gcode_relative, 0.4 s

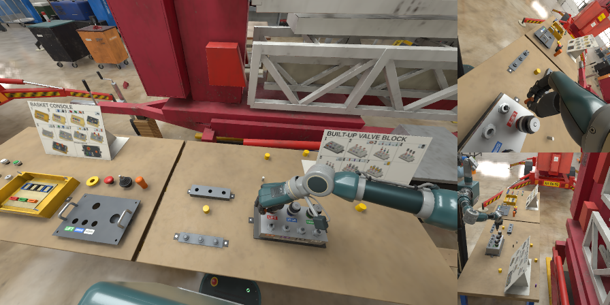R 352 -78 154, 2 1 -100, -15 99 0, 1, tips 15 37 124, 24 56 126, 6 51 125, -10 42 56, -22 41 51. Base. Camera 130 11 697, 64 13 -76, 19 -98 0

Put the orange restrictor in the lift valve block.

G91 G1 X-26.2 Y-30.1 Z-16.6 A0.2 B0.1 C0.4 S0.0
M100 (thumb) -0.3 -1.1 0.5
M100 (index) 0.3 -1.0 -0.3
M100 (middle) 1.0 1.7 1.7
